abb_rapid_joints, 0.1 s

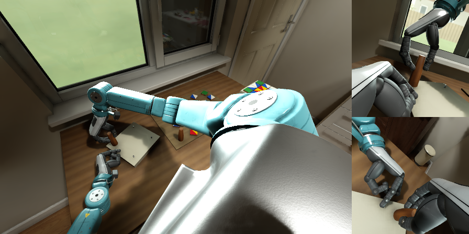R joints 54 26 -38 71 58 -85 -41, 546 -217 865, -13 -26 -96, 41 87 -29, 18, tips 16 31 124, 21 63 124, 4 65 125. L joints 39 -5 -72 54 -66 -14 166, 498 -198 811, 13 -88 -46, -99 -6 -16, 0, tips 21 -44 80, 17 -49 125, 6 -43 74. Torso joints 327. Base. Head -57 47. Camera 102 -67 1383, 37 -58 -73, -84 -54 0
T_ROB_R: MoveAbsJ [53.6,25.7,-38.3,71.0,57.8,-84.9,-40.7], vmax, fine, tool0;
T_ROB_R: g_MoveTo 18.4;
T_ROB_R: Set_thumb [16.0,30.6,124.0];
T_ROB_R: Set_index [21.2,62.5,124.4];
T_ROB_R: Set_middle [4.1,65.5,125.0];
T_ROB_L: MoveAbsJ [38.7,-5.1,-71.6,53.5,-65.7,-14.3,165.8], vmax, fine, tool0;
T_ROB_L: g_MoveTo 0.0;
T_ROB_L: Set_thumb [20.9,-44.2,80.4];
T_ROB_L: Set_index [17.1,-48.7,124.5];
T_ROB_L: Set_middle [6.2,-43.3,74.3];
Set_torso [326.7];
Set_base [0.0,0.0,0.0];
Set_head [-57.5,46.6];

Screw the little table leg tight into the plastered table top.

T_ROB_R: MoveAbsJ [49.4,25.9,-35.5,77.8,46.1,-83.4,-9.2], vmax, fine, tool0;
T_ROB_R: g_MoveTo 3.6;
T_ROB_R: Set_thumb [16.7,46.6,118.9];
T_ROB_R: Set_index [20.3,55.9,122.4];
T_ROB_R: Set_middle [4.0,59.6,123.0];
T_ROB_L: MoveAbsJ [38.6,-5.7,-71.6,51.8,-66.5,-14.0,166.2], vmax, fine, tool0;
T_ROB_L: Set_thumb [21.5,-44.7,80.7];
T_ROB_L: Set_index [14.6,-56.0,126.6];
T_ROB_L: Set_middle [6.2,-43.3,74.2];
Set_base [-0.1,-0.1,0.0];
